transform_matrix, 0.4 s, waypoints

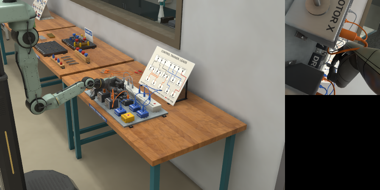R 664 -24 86, 70 -63 -34, 67 74 1, 0, tips 23 42 129, 25 66 131, 8 54 76, -14 52 67. Base. Camera -350 -1844 1078, 48 76 -44, 85 -53 1
matrix: -0.245 0.670 0.701 0.664 0.232 0.742 -0.629 -0.024 -0.941 0.009 -0.337 0.086; gripper: 0.000; thumb: 0.023 0.042 0.129; index: 0.025 0.066 0.131; middle: 0.008 0.054 0.076; ring: -0.014 0.052 0.067
base: 0.000 0.000 0.000

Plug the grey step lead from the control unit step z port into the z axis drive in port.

matrix: -0.245 0.670 0.701 0.665 0.232 0.742 -0.629 -0.025 -0.941 0.009 -0.337 0.084; thumb: 0.024 0.056 0.123; index: 0.027 0.053 0.124; ring: -0.014 0.052 0.068
